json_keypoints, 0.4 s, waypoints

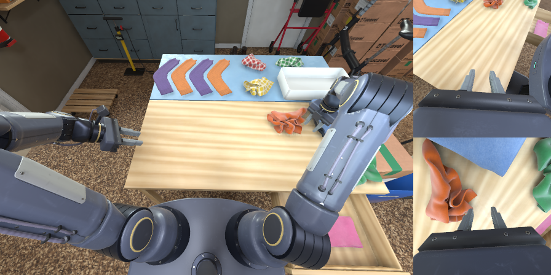R 521 -476 906, 0 0 -100, -85 -52 0, 40. L 362 271 1009, 30 -64 -71, -90 -43 0, 34. Base. Camera 43 2 1527, 54 2 -84, 3 -100 0
{"right": {"points": [521.3, -476.1, 1026.5, 546.6, -460.0, 906.5, 495.3, -491.4, 906.5]}, "left": {"points": [326.0, 347.4, 1093.4, 337.9, 259.2, 1008.5, 386.5, 282.2, 1008.5]}, "base": [0.0, 0.0, 0.000]}

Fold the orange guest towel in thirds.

{"right": {"points": [539.4, -474.3, 1018.5, 566.4, -459.6, 898.7, 513.6, -488.3, 898.4]}, "left": {"points": [326.3, 345.9, 1094.5, 337.7, 258.4, 1008.9, 386.5, 281.0, 1009.1]}, "base": [0.0, 0.6, 0.001]}
